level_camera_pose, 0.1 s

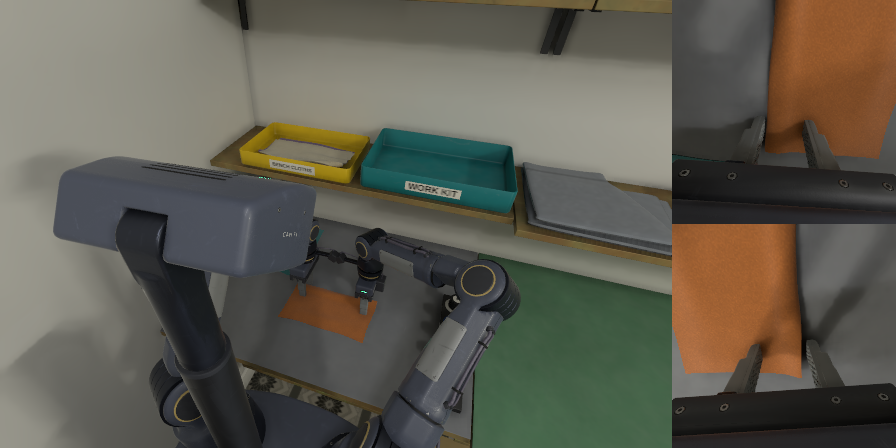R 96 805 649, -1 100 -3, 32 3 95, 48. L -82 805 711, 0 100 -2, -32 -2 -95, 41. Base. Camera 819, 1 62 78, 100 -1 0
R524701412499600497532503595048 L479701428500600498468498405041 B500500500

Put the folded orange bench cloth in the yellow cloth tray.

R524702412499600497532503595041 L479702428500600498468498405041
